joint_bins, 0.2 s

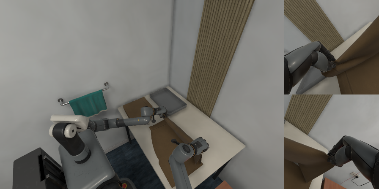R joints 39 76 -51 127 16 -66 83, 611 -228 242, 39 -5 -92, 91 -12 39, 0, tips 16 37 123, 24 52 125, 6 51 125, -13 48 121. L joints 25 33 -33 101 7 -51 41, 683 141 143, 39 -8 -92, -90 16 -40, 0, tips 17 -36 124, 24 -52 125, 6 -50 124, -13 -48 121. Torso joints 587. Base. Camera 130 -390 1034, 41 65 -64, 80 -59 -8

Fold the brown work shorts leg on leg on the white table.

110 132 125 141 98 125 146 0 128 128 128 128 128 128 128 128 128 128 128 128 112 130 128 136 111 144 134 0 128 128 128 128 128 128 128 128 128 128 128 128 129 128 128 128
